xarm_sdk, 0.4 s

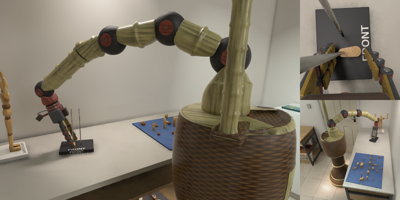R 729 112 873, -25 -27 -93, -74 67 0, 59. Base. Camera -144 776 1341, 52 -82 -24, -84 -54 3
arm.set_servo_cartesian([729.1, 111.5, 872.7, 179.9, -21.4, -132.2])
arm.set_gripper_position(378)
base.move(0.0, 0.0, 0.0)

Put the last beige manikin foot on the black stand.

arm.set_servo_cartesian([727.1, 109.1, 965.7, 179.7, -20.9, -131.6])
base.move(0.0, -0.2, 0.0)
